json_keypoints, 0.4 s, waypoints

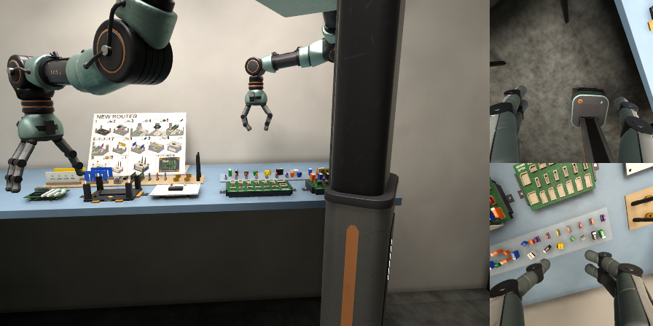R 375 -492 214, 0 0 -100, 95 31 0, 52, tips 0 -41 146, 12 28 147, -12 28 147. L 545 237 156, 0 0 -100, 0 -100 0, 126, tips 0 75 145, 12 -74 147, -12 -74 147. Base. Camera -186 606 334, 48 -85 -21, -87 -49 -1
{"right": {"points": [375.3, -491.6, 333.8, 341.1, -502.6, 213.8, 409.4, -480.5, 213.8], "thumb": [0.0, -40.8, 145.8], "index": [11.5, 28.2, 146.9], "middle": [-11.5, 28.2, 146.9]}, "left": {"points": [545.1, 236.9, 275.9, 544.8, 164.0, 155.8, 544.8, 310.1, 156.0], "thumb": [0.0, 75.1, 145.4], "index": [11.5, -74.1, 146.5], "middle": [-11.5, -74.1, 146.5]}, "base": [0.0, 0.0, 0.000]}

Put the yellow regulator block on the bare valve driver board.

{"right": {"points": [359.6, -510.6, 282.8, 334.9, -505.9, 162.8, 384.6, -514.4, 162.8], "thumb": [0.0, -27.3, 145.4], "index": [11.5, 21.9, 146.9], "middle": [-11.5, 21.9, 146.9]}, "left": {"points": [544.8, 237.0, 275.4, 544.7, 164.0, 155.3, 544.7, 310.1, 155.5]}, "base": [-0.1, 0.0, 0.000]}
